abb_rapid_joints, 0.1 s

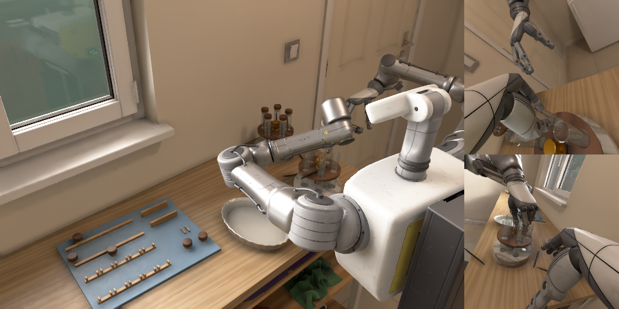R joints 60 85 -49 93 142 -76 -45, 560 -367 1025, -24 28 -93, 35 92 18, 104, tips 9 -10 133, 25 112 135, 6 113 135, -11 113 131. L joints 78 14 -62 117 45 -91 55, 505 -192 1012, 14 6 -99, -64 77 -4, 8, tips 16 -36 133, 16 -71 135, 7 -49 67, -11 -47 60. Torso joints 664. Base. Camera -425 741 1799, 73 -42 -54, -50 -86 -1
T_ROB_R: MoveAbsJ [59.5,84.6,-48.8,92.9,142.1,-76.0,-44.9], vmax, fine, tool0;
T_ROB_R: g_MoveTo 103.7;
T_ROB_R: Set_thumb [8.8,-10.0,133.1];
T_ROB_R: Set_index [24.9,112.3,134.9];
T_ROB_R: Set_middle [6.5,112.7,135.3];
T_ROB_R: Set_ring [-11.3,113.1,131.3];
T_ROB_L: MoveAbsJ [77.8,14.1,-62.3,116.9,44.8,-91.5,55.4], vmax, fine, tool0;
T_ROB_L: g_MoveTo 8.1;
T_ROB_L: Set_thumb [16.2,-35.7,133.2];
T_ROB_L: Set_index [15.8,-71.5,135.4];
T_ROB_L: Set_middle [6.8,-48.6,67.5];
T_ROB_L: Set_ring [-10.7,-46.8,60.4];
Set_torso [664.0];
Set_base [0.0,0.0,0.0];

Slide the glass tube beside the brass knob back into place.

T_ROB_R: Set_thumb [8.8,-9.9,133.1];
T_ROB_R: Set_index [24.9,112.2,134.9];
T_ROB_R: Set_middle [6.5,112.7,135.4];
T_ROB_R: Set_ring [-11.4,113.0,131.4];
T_ROB_L: MoveAbsJ [77.5,14.1,-62.6,117.1,44.5,-91.5,55.6], vmax, fine, tool0;
T_ROB_L: g_MoveTo 0.0;
T_ROB_L: Set_thumb [20.7,-72.8,115.1];
T_ROB_L: Set_index [23.8,-32.1,116.4];
T_ROB_L: Set_middle [6.8,-49.2,68.0];
T_ROB_L: Set_ring [-10.7,-46.9,60.4];
